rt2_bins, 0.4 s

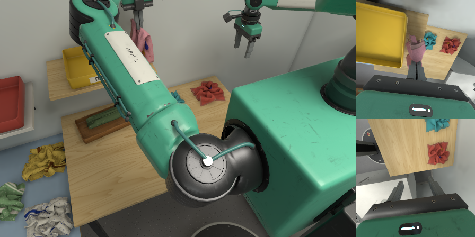R 587 -212 399, 1 0 -100, 100 0 1, 68. L 776 156 484, 0 0 -100, 1 -100 0, 2. Base. Camera -93 360 921, 62 -26 -74, -39 -92 1

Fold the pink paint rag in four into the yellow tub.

0 128 128 128 128 128 128 98 130 139 126 127 129 128 255 128 128 128
